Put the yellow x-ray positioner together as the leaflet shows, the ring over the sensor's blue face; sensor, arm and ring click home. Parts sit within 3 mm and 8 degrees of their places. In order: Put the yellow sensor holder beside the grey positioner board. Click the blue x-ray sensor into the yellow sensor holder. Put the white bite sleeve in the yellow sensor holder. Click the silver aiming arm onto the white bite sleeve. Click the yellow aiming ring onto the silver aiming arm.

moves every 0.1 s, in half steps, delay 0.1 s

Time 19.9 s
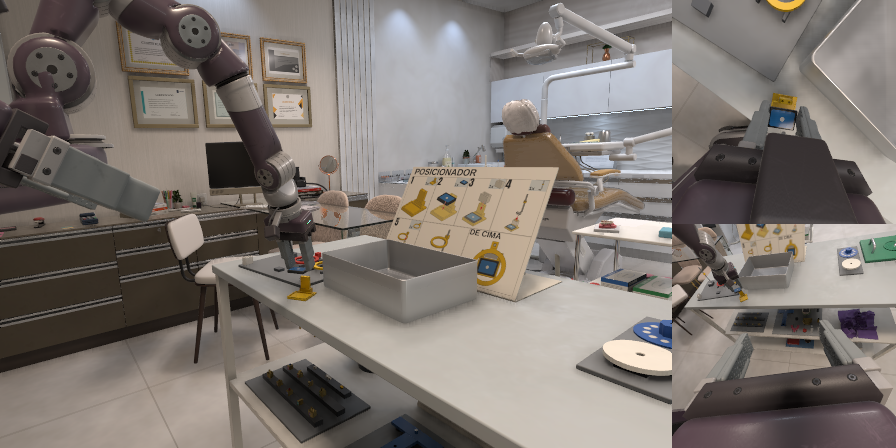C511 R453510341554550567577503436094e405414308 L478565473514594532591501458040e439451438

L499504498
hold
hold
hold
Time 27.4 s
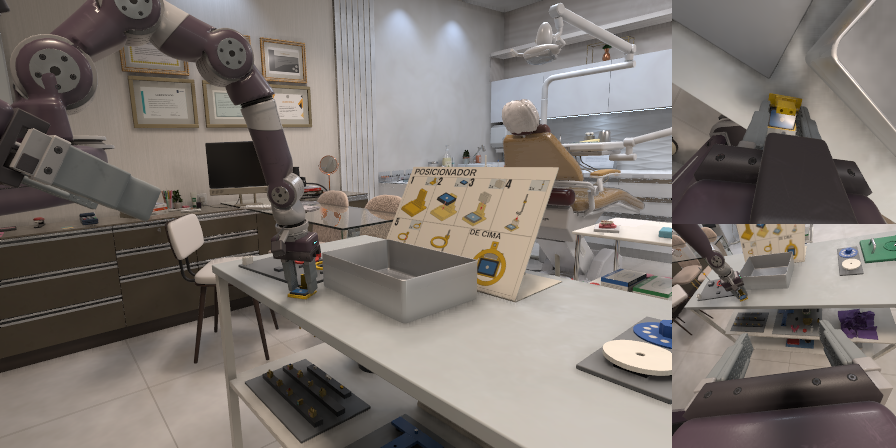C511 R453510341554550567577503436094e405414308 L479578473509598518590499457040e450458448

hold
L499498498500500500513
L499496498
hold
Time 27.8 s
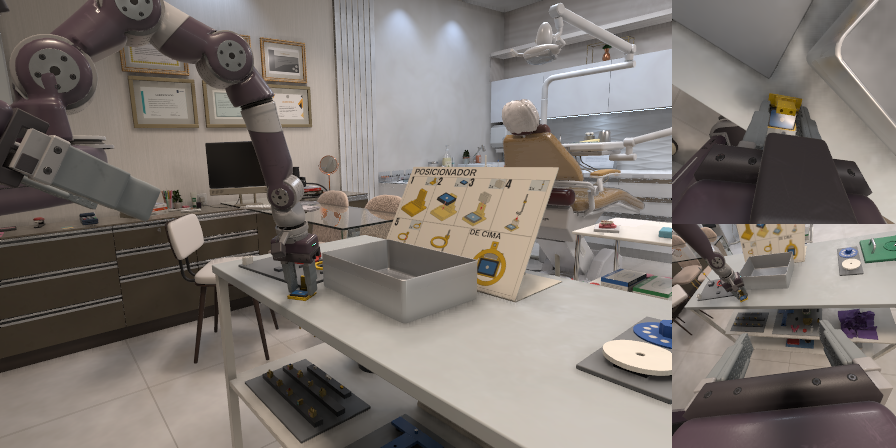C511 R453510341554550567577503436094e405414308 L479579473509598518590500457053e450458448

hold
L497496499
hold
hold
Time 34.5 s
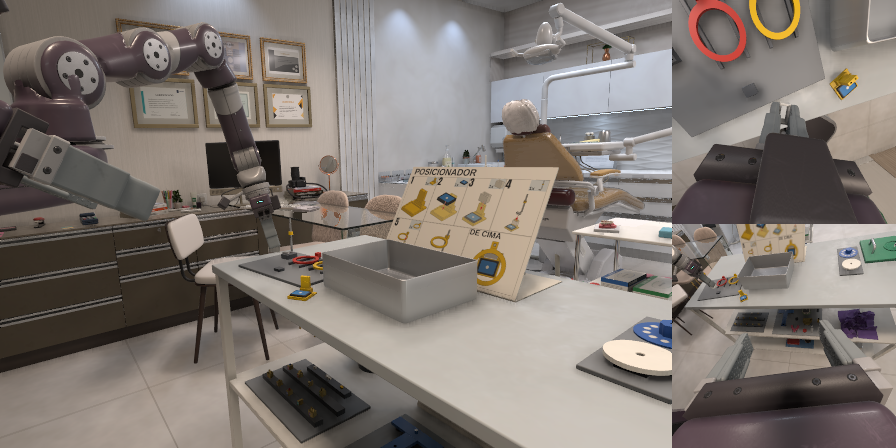C511 R452510341554550567577503436094e405414307 L463560501527595483507481402014e432445480

L565500407482556478500
L559504416485550479500
L549508431488540479500
L533516450491528485500
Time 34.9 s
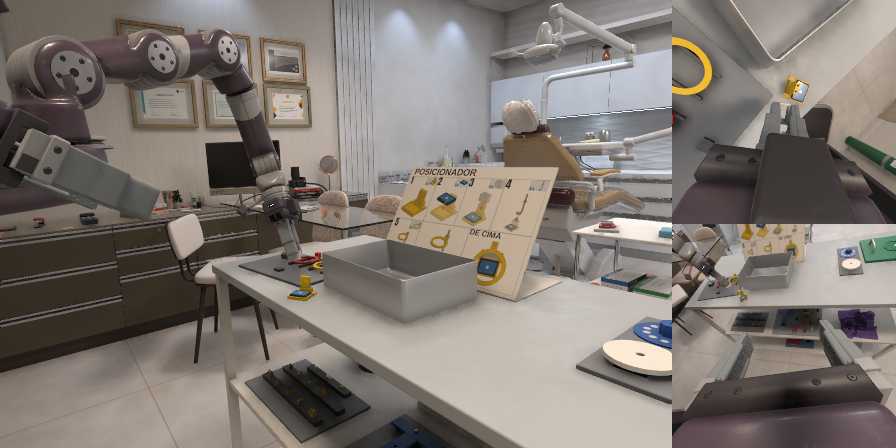C511 R453510341554550567577503436094e405414308 L476561483529588462466472410014e440450477

L516520472494514490500
L504516488497506495500
L500510496
L499504498
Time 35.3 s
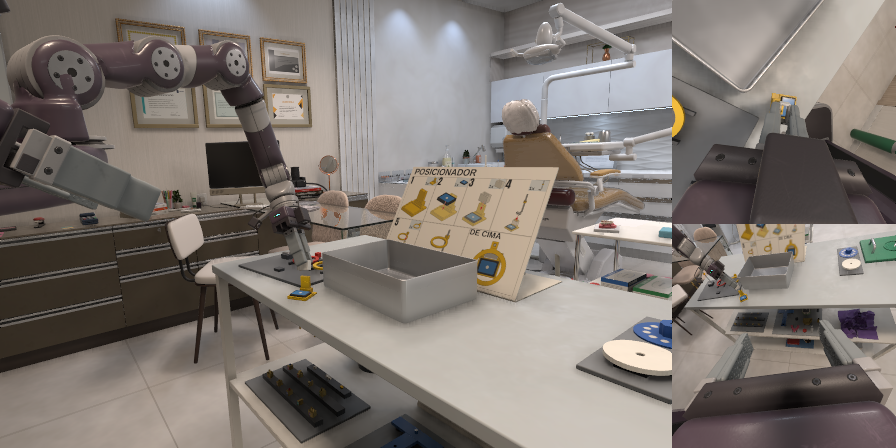C511 R453510341554551567577503436094e405414308 L480564478530584456456471415014e442455477

hold
hold
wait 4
L497498499
hold
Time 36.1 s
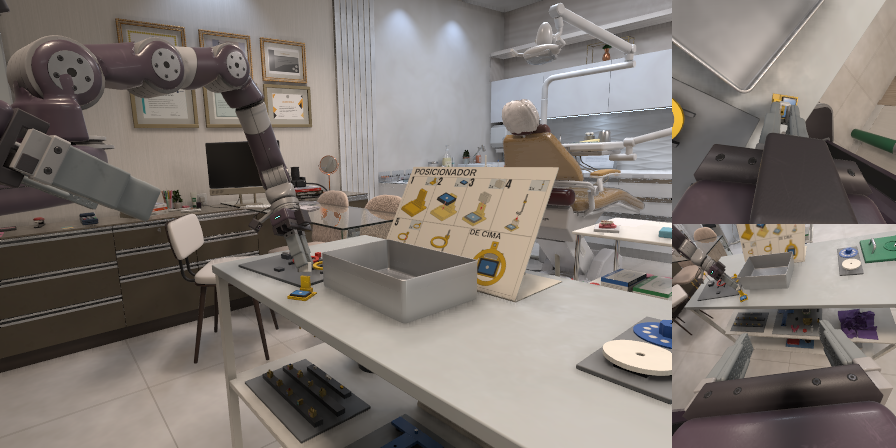C511 R453510341554550567577503436094e405414307 L480565478530585456456471415014e442455477

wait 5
L500502496502500499500
L501506495
L500506496
L499504498
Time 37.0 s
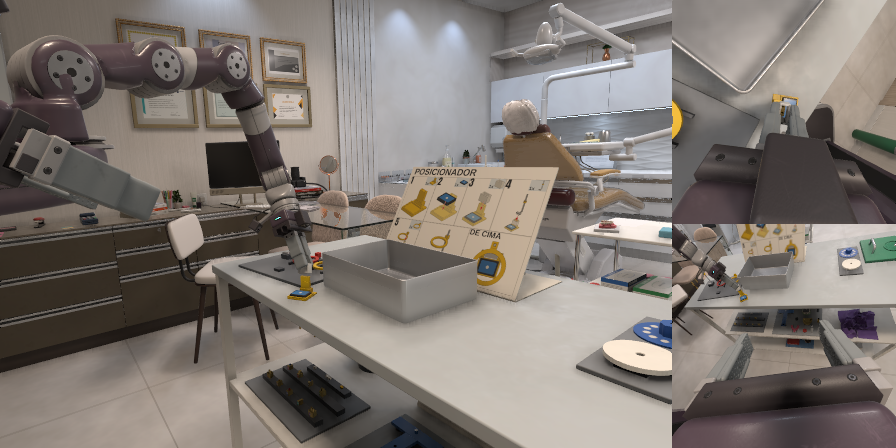C511 R453510341554550567577503436094e405414307 L480566477530585456456472415014e443456477

L500500496
L499498494
L499500494
L499502494502500499500
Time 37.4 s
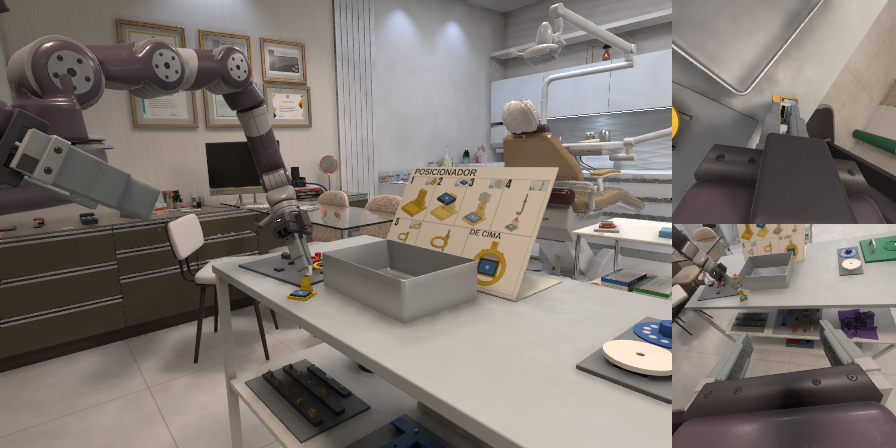C511 R453510341554550567577503436094e405414307 L480567476531585457456472415014e443457476

L499504494515500498500
L500504496529498499500
L499504494536498497500
L497504495534498498500
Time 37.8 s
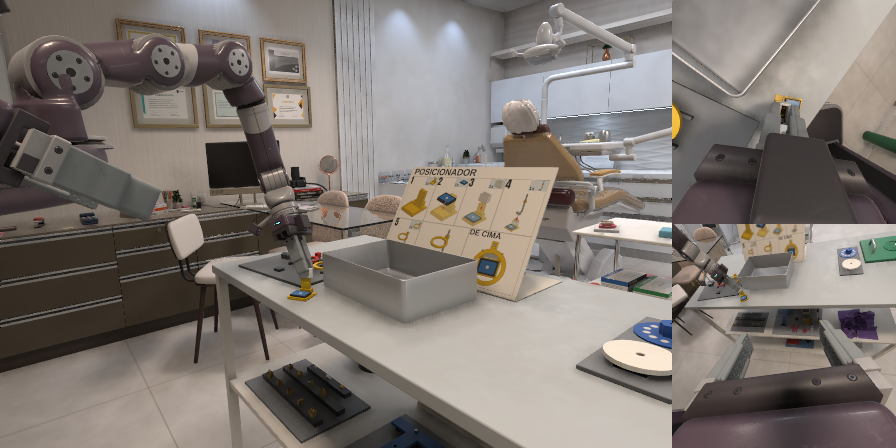C511 R453510341554550567577503436094e405414307 L481569476532590469456485411014e446452473

L495502496522500501500
hold
hold
hold
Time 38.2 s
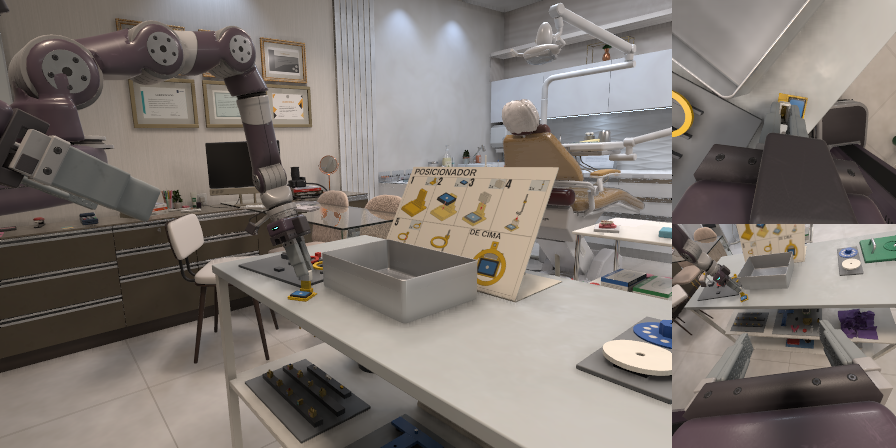C511 R453510341554550567577503436094e405414308 L480569475532593481456497410014e447450471

L499506498506500499500
L498516497509500499500
L498520497507500500500
L497522499
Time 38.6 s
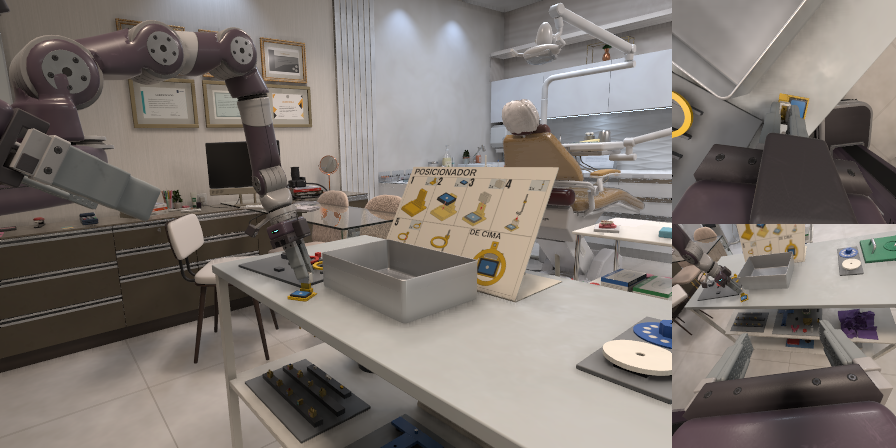C511 R453510341554550567577503436094e405414308 L480572475532593485456500410014e448452470

L497512499
L497502499500498500519
hold
L499498498500500500500
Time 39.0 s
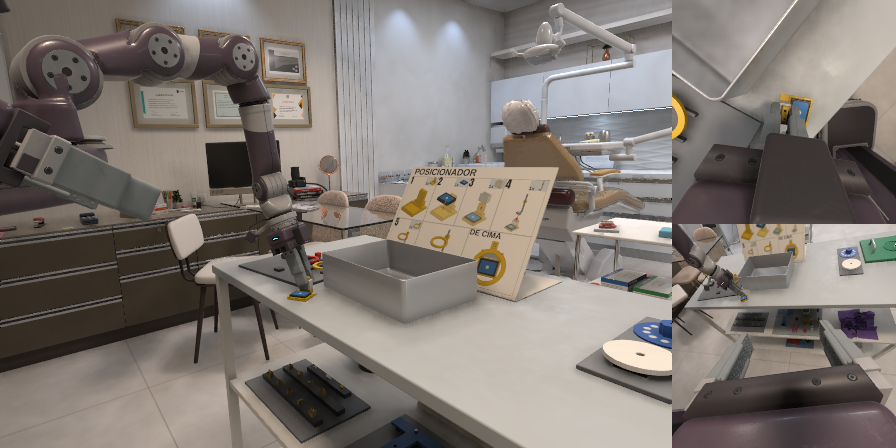C511 R453510341554550567577503436094e405414308 L480574475532594485457501410017e449453470

hold
hold
hold
L498478497
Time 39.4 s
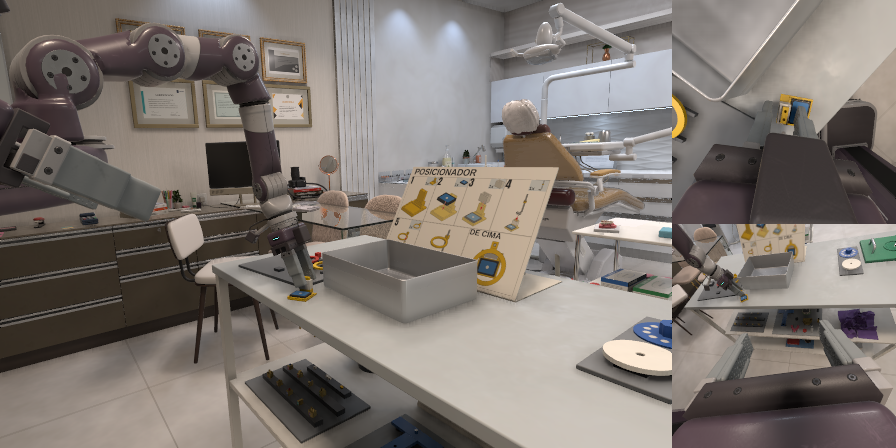C511 R453510341554550567577503436094e405414308 L480575475532594485457501410033e449454470

L497456499502500499500
L496434512507494500500
L494422525515488502500
L491440540525482503500
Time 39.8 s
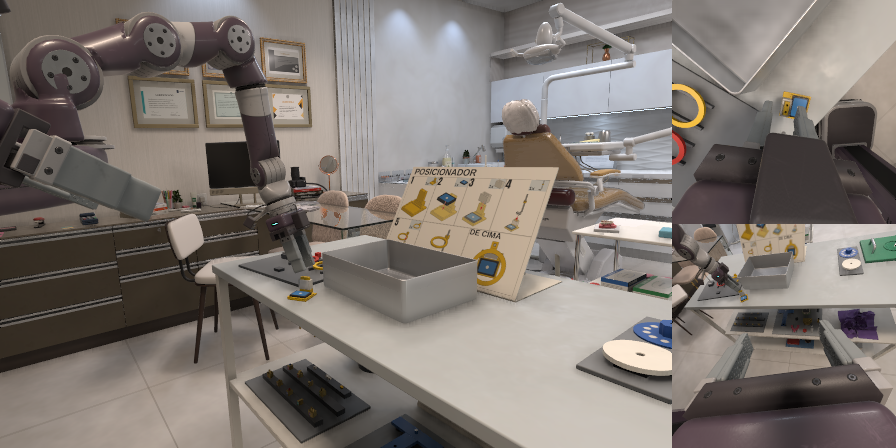C511 R453510341554550567577503436094e405414307 L480562478532594492461506408033e446441467

L490466550531476505500
L489478556532474506500
L482480571531468505500
L478478591527458502500
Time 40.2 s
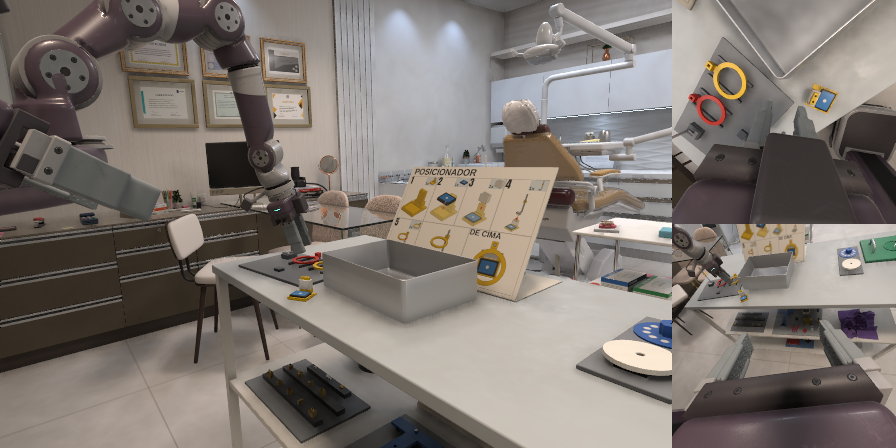C511 R453510341554551567577503436094e405414308 L478556491528594520479526406033e441438460

L474474600516454500500
L473472607502452496497
L477474609492452495497
L477476609490454495500
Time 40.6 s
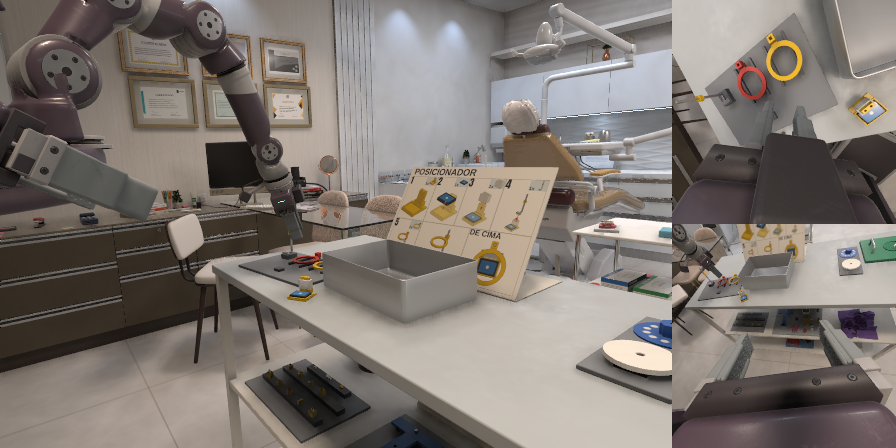C511 R452509340554550567577503436094e405414308 L473552510521593531508530405030e436441461

L477474609488454488500
L478474607488456484500
L479472604488456479500
L479472604487456478500
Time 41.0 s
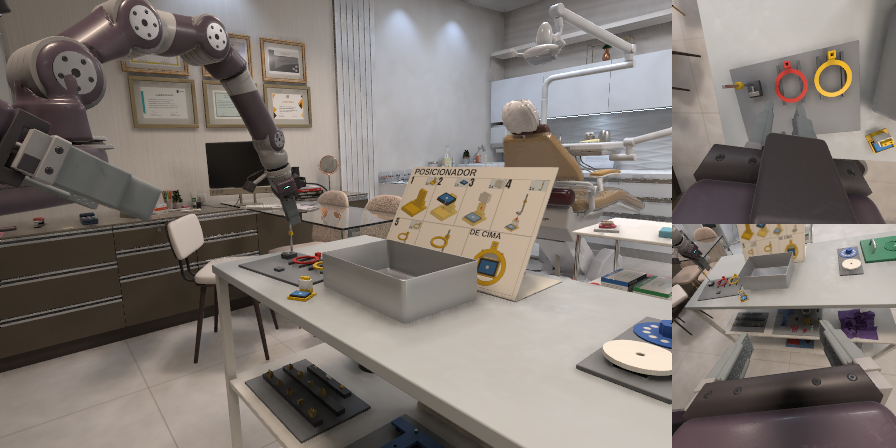C511 R453510341554550567577503436094e405414307 L469547534520594529542518411030e433442474

L483478592488462479500
L485486577490470483500
L491496555494478487500
L495506534498486492500
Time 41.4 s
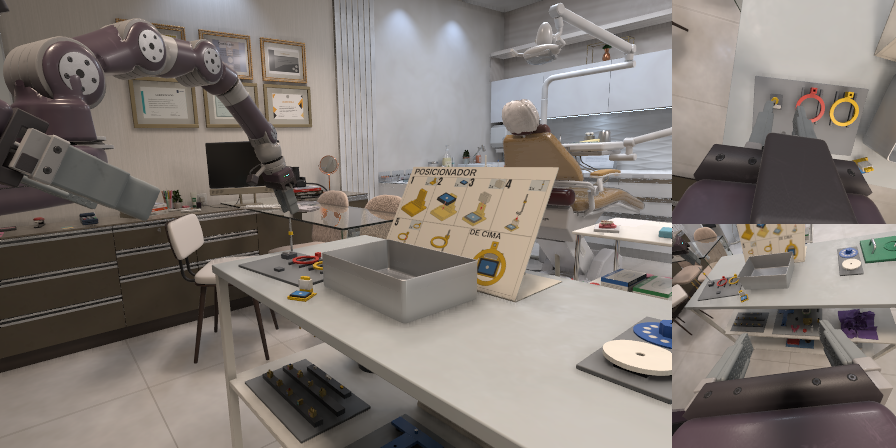C511 R452509341554550567577503436094e405414307 L465543553526593525566502425030e426453484

L497510514500492496500
L498508504
L498504501
hold
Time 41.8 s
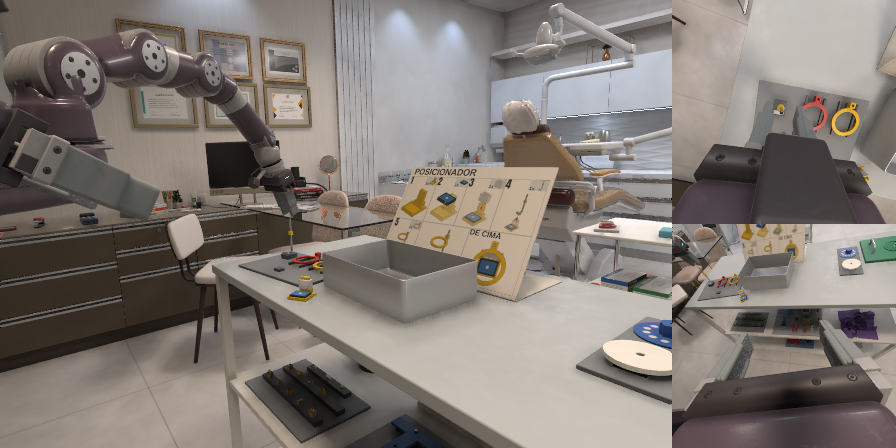C511 R452510341554550567577503436094e405414307 L465545556527593526569500427030e425457486

hold
hold
L498518497500502500500
L496538498
L497544499500502500500
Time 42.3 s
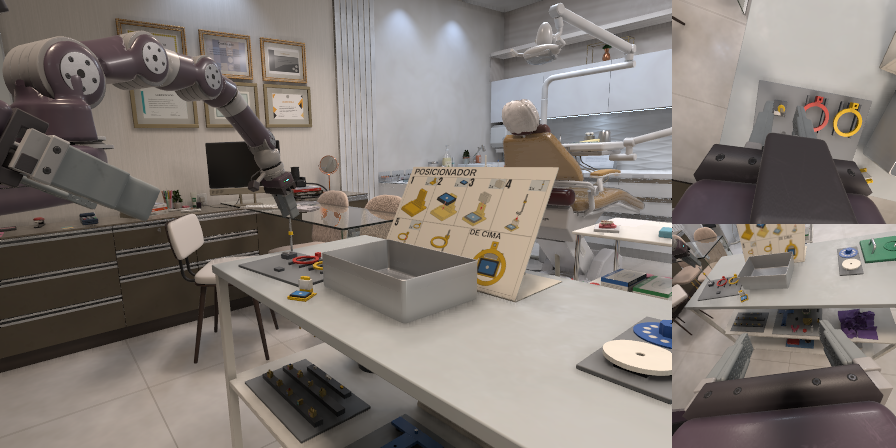C511 R452510341554550567577503436094e405414307 L465549555527593525568500427030e425458486

L497538499
L497526499
L499514498
hold
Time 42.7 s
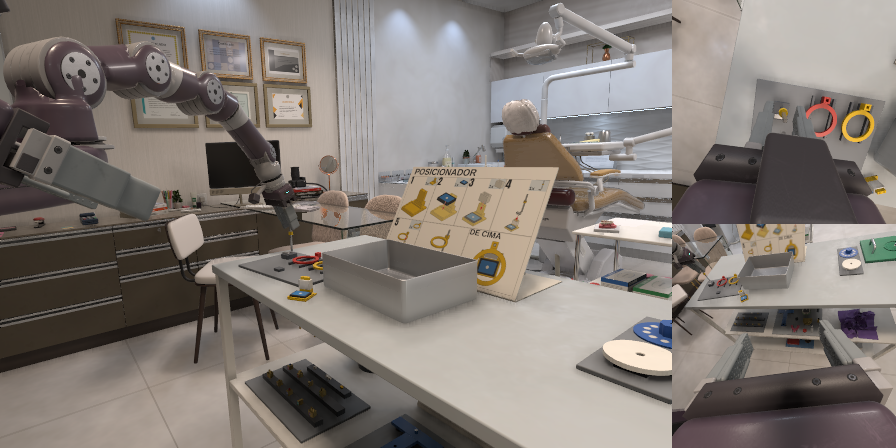C511 R452510341554550567577503436094e405414307 L465556556527593525568500426030e425467487

L498500497
L498498497500500500470
hold
hold
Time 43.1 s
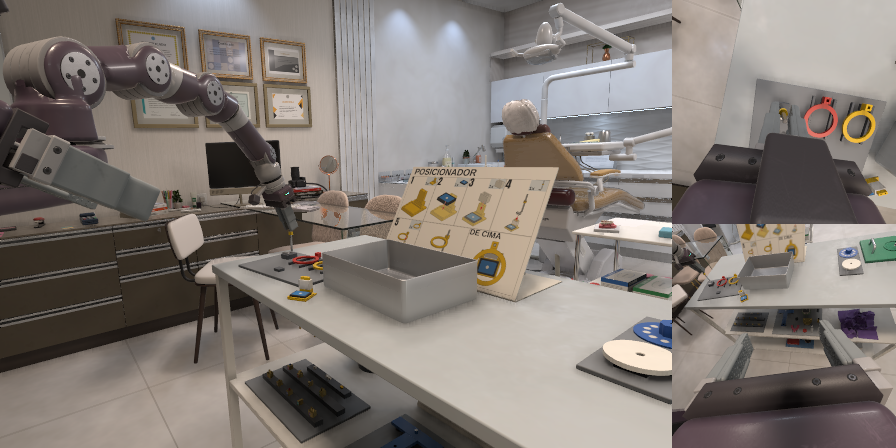C511 R452510341554550567577503436094e405414307 L465557556527593525568500426004e425467487

L499498498
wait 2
L499478498
L500454496
L503428482500498500500
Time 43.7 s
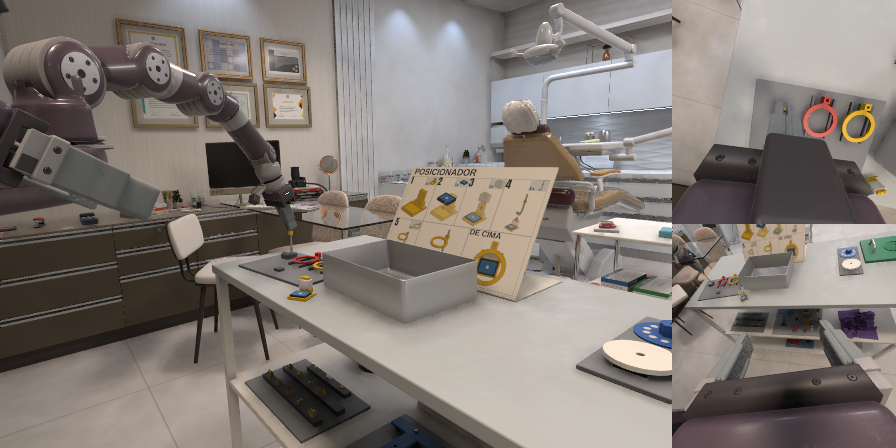C511 R452510341554550567577503436094e405414307 L465555556528593525568500426004e425466486

L507418461500496500500
L513434429498490501500
L521462399498486501500
L526486384498486501500
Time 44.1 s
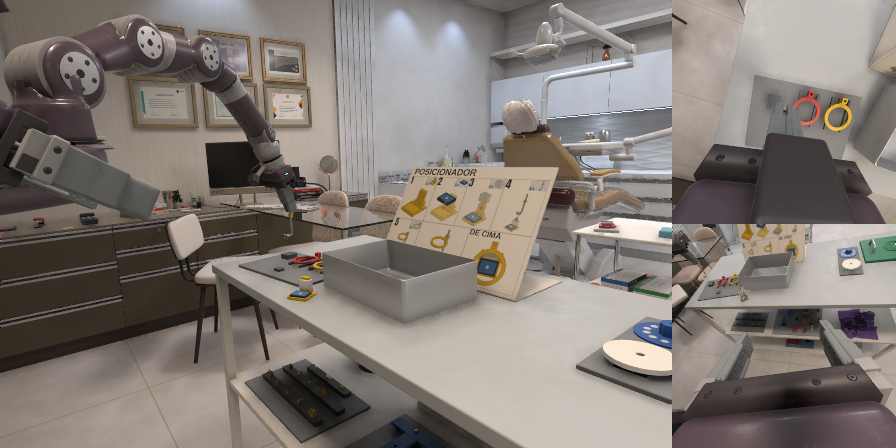C511 R452510341554550567577503436094e405414307 L467540545526592528572500430004e428442478

L526498384497484502500
L526502384497484502500
L527500381498484501500
L526500384498484501500
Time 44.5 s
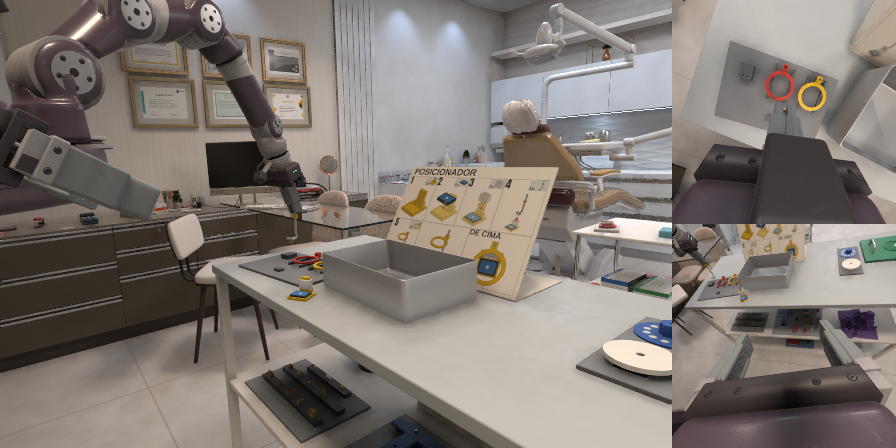C511 R453510341554550567577503436094e405414308 L472540524523593530579500438004e433433469

L525500387500484500500
L524502385500484500500
L523504383500484500500
L520510397500486500500
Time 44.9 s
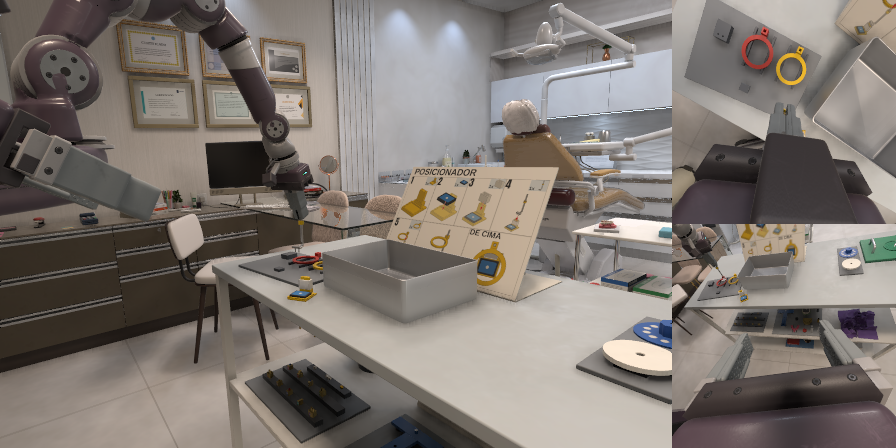C511 R453510341554551567577503436094e405414308 L479540499519593532586501448004e437430453

L518520417500488500500
L510526447
L505526474
L501520490499498498500
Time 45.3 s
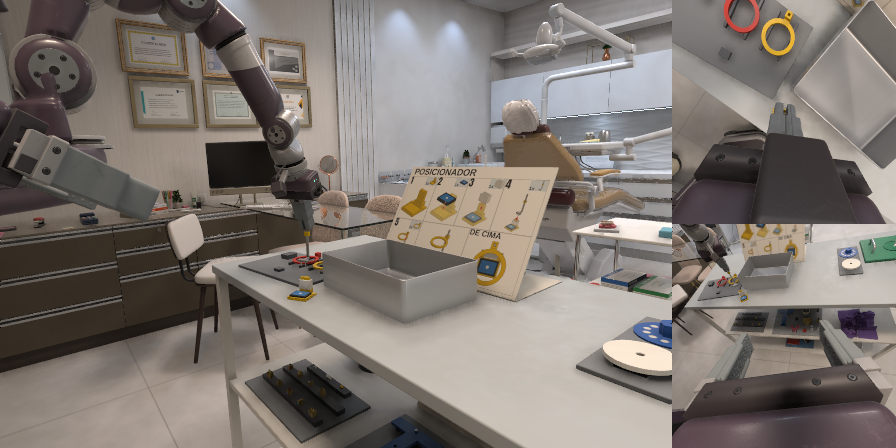C511 R453510340554550567577503436094e405414308 L483544482516593534590501456004e438435440

L498512497
hold
hold
hold
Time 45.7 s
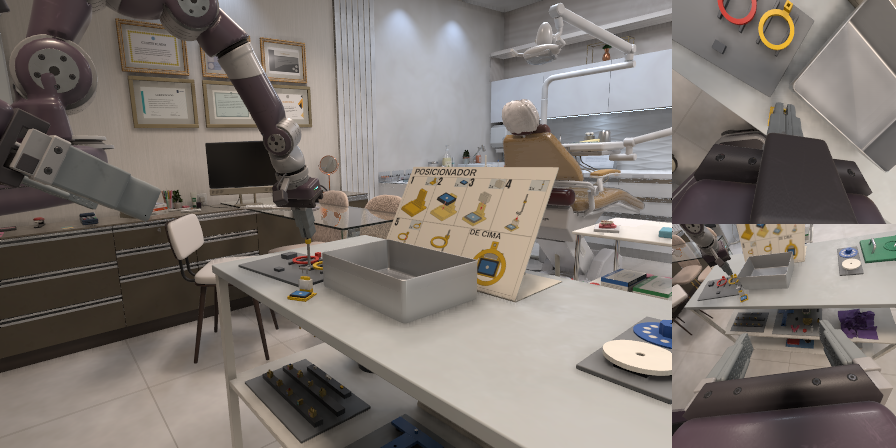C511 R453510341554550567577503436094e405414308 L483547480516593534590500456004e438438440

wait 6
L498500501
L498502501
L498504501
L497506499
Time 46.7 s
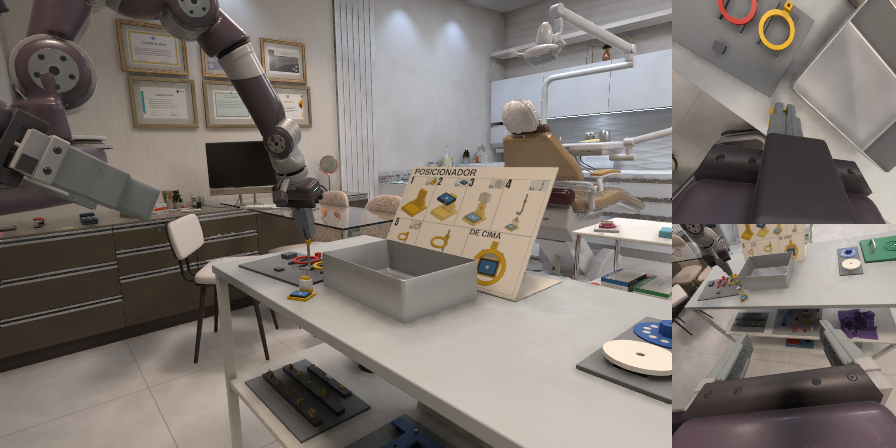C511 R453510341554550567577503436094e405414308 L483548481516593534590500456004e439438440

L499506498
L499504498
L499504498
L497506499
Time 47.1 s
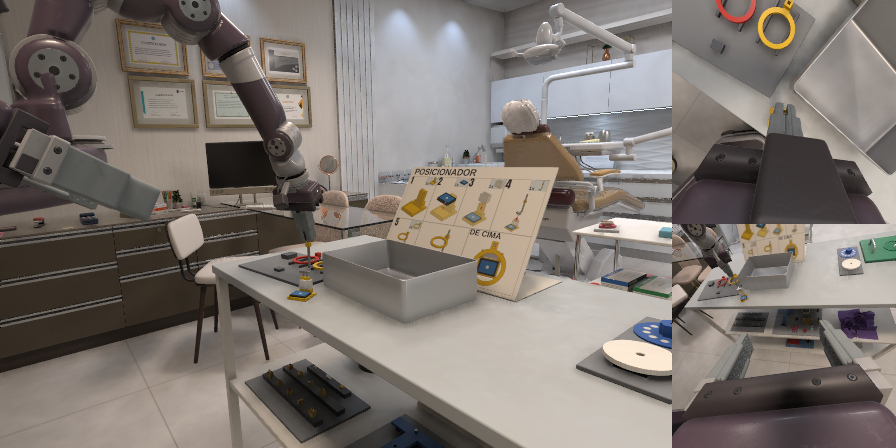C511 R453510341554550567577503436094e405414308 L483550481516593534590500456004e439440440

hold
hold
hold
L499510498
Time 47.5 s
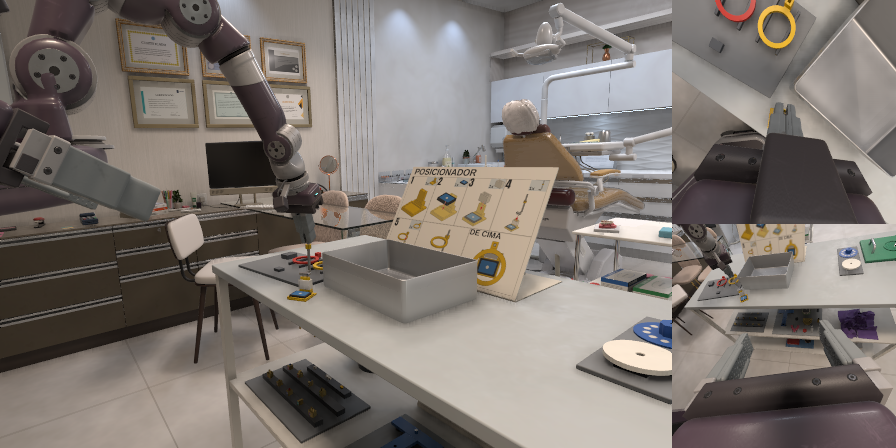C511 R453510341554550567577503436094e405414308 L483551481516593534590500456004e439440440

L499522498
L499522498
L496526498
L497526499
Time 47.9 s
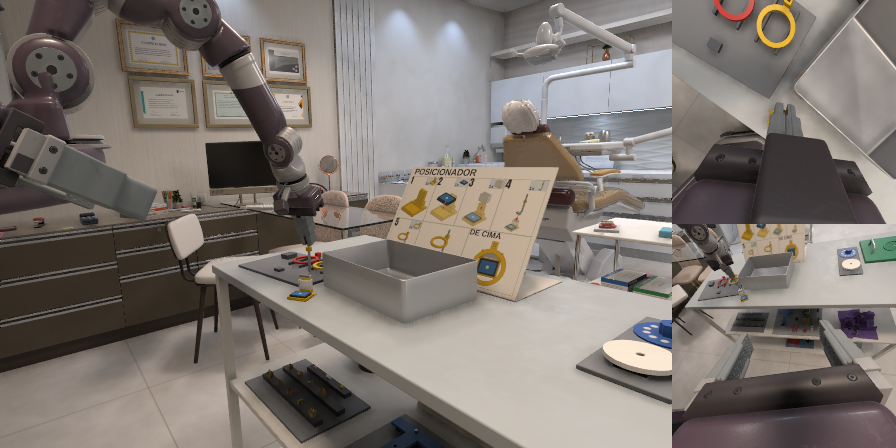C511 R452509340554550567577503436094e405414307 L483552481516592534590500456004e440442441

hold
L496516498
L496506498
L496496498
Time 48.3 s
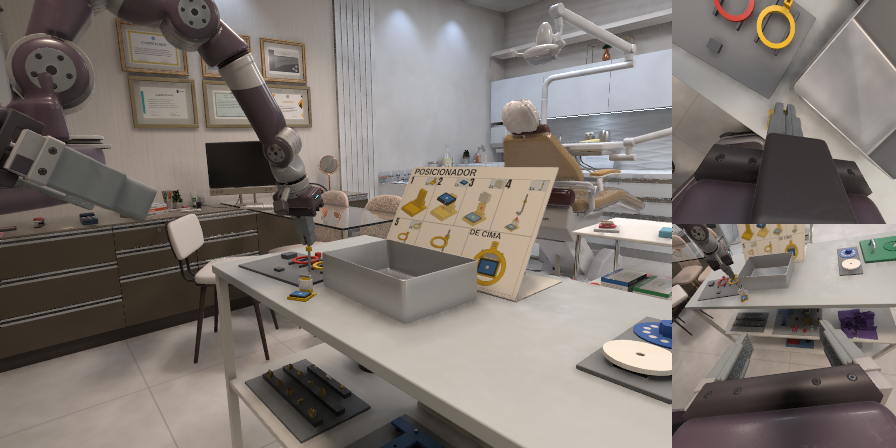C511 R452510340554550567577503436094e405414307 L483552481517592535590500456004e439443440

L496490498
L497488499
hold
hold
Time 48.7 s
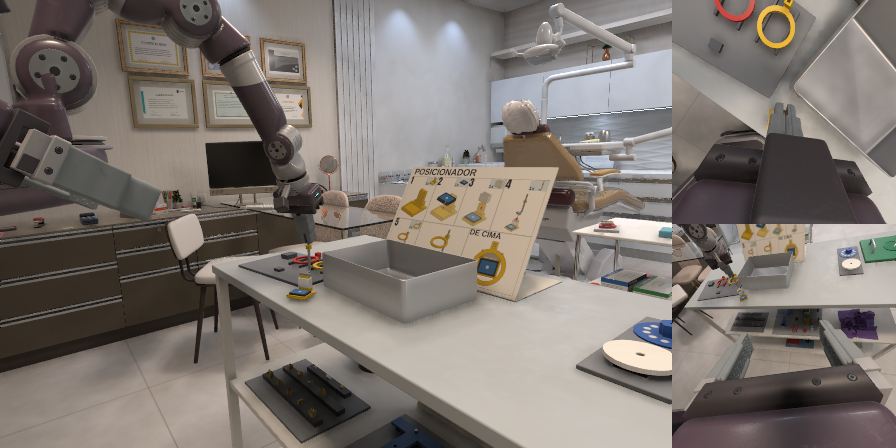C511 R453510341554550567577503436094e405414308 L483551481516593534590500456004e439441440

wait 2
L499500498
L499504498
L497506499
L496504498
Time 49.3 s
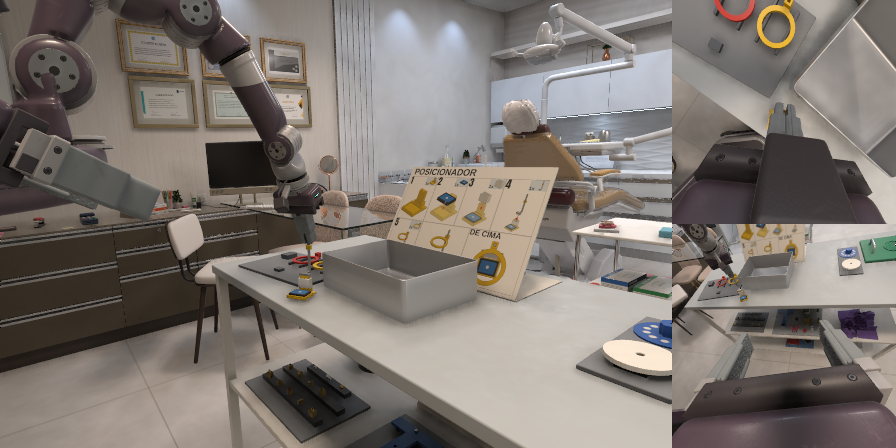C511 R453510341554550567577503436094e405414308 L483552481516593534590500456004e439442441

L497502499
L499500498502500499526
hold
hold
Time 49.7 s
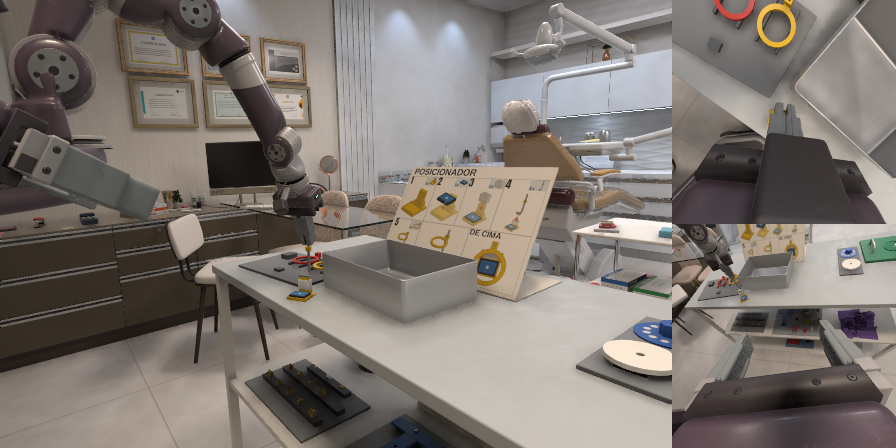C511 R452510341554550567577503436094e405414308 L483552481516593534590500456013e439442440

hold
L497498499
hold
L497498499
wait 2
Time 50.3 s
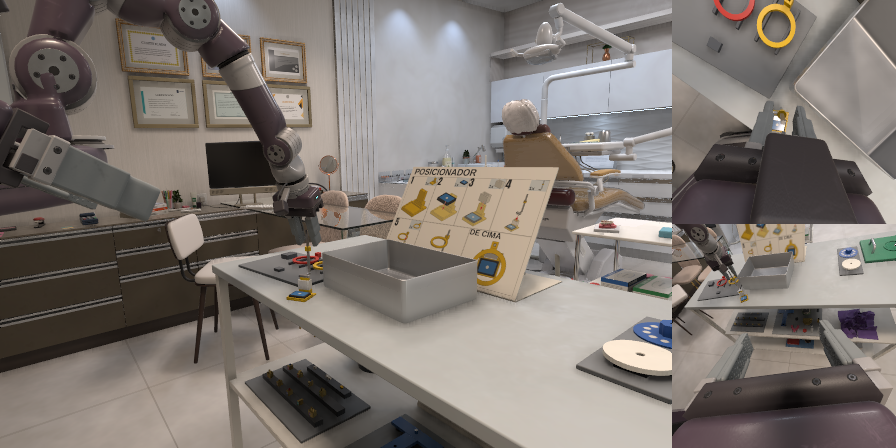C511 R453510341554550567577503436094e405414308 L483552481516592534590500456030e439442440

L497478499
L498454501
L504436514499504498500
L512436532498508501500
L524480563498514501500
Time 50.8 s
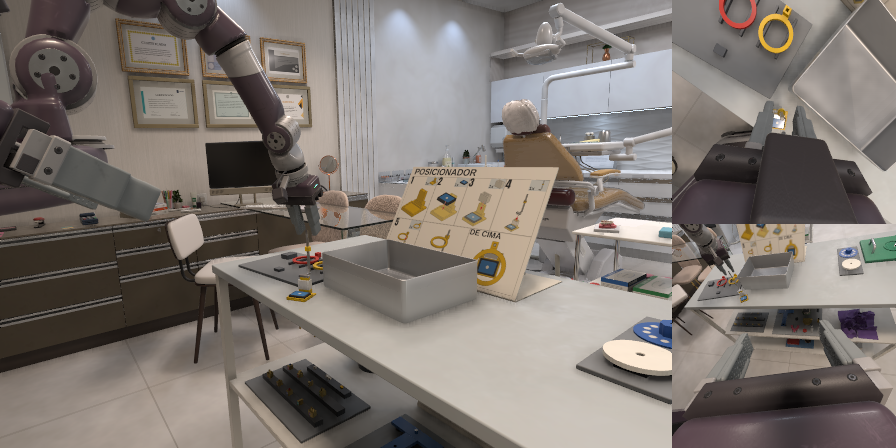C511 R453510340554550567577503436094e405414308 L484542483518592534589499454030e438433442

L535526589498520501503
L540550602498522501500
L541552604500522500500
L539552603502524499500
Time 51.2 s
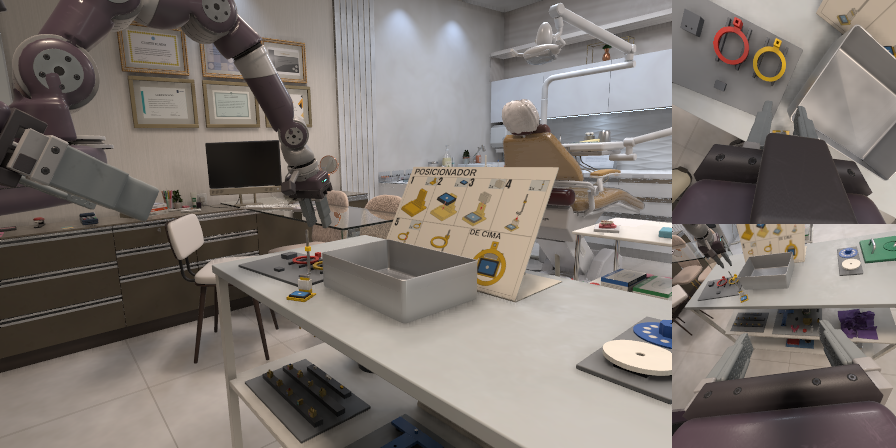C511 R453510341554550567577503436094e405414308 L491548502521593529582500442033e447442459

L537548599503524498500
L532544588502520496500
L527540572502518496500
L518534550503512498500
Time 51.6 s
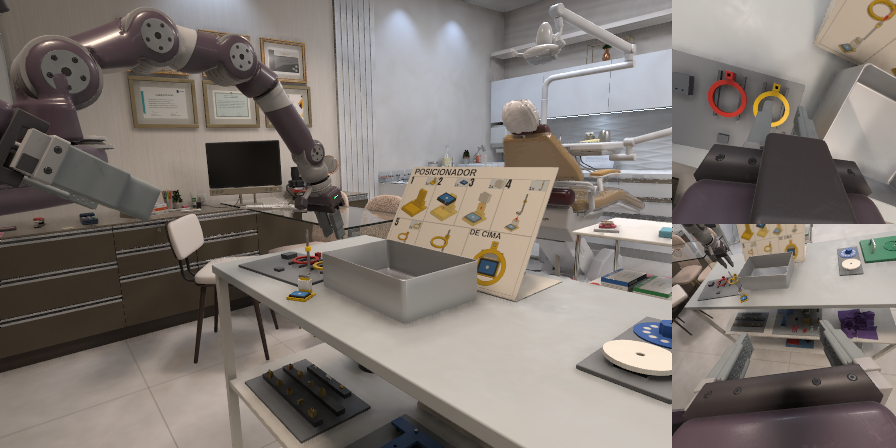C511 R452510341554550567577503436094e405414307 L499559522525593526571500430033e448461470

L509528527503506498500
L503518510
L499510503
hold
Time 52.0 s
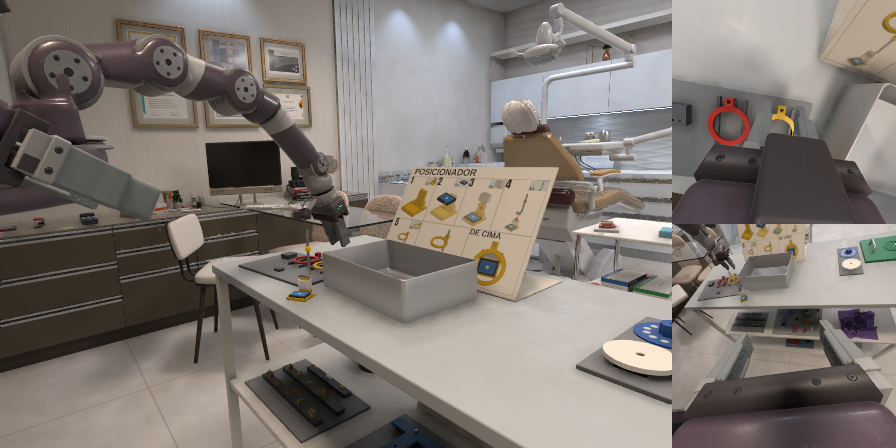C511 R453510341554550567577503436094e405414307 L501564528527593526568500427033e448469472

L499500498500500500500
hold
hold
hold
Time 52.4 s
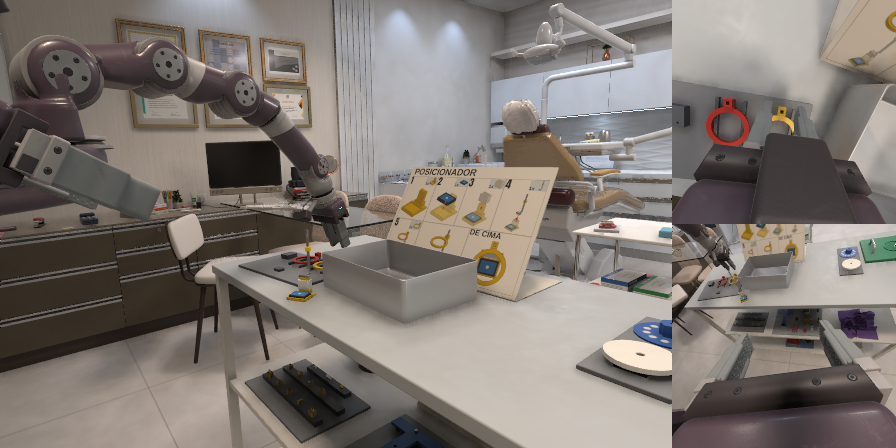C511 R453510341554550567577503436094e405414307 L501565528527593526568500427033e448470472

L496514498
L495534496499500498500
L498540497
L499534498501500497500
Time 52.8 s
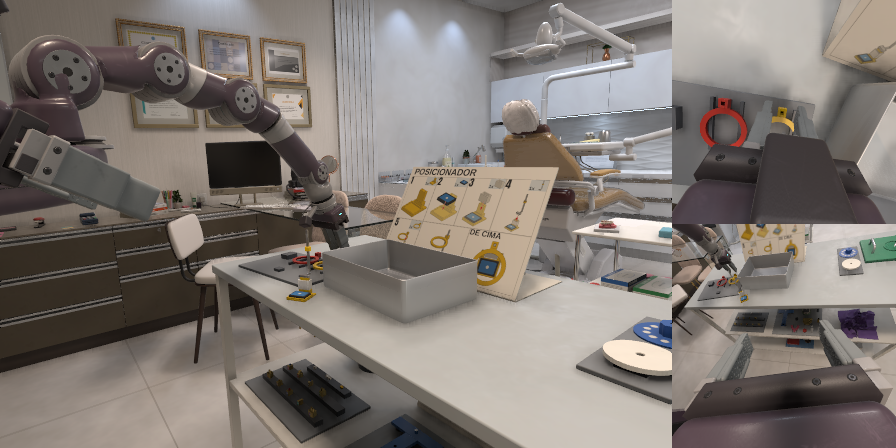C511 R453510341554550567577503436094e405414307 L501571527528593525568500427033e447476472

L499522498
L497510499
L496502498
hold
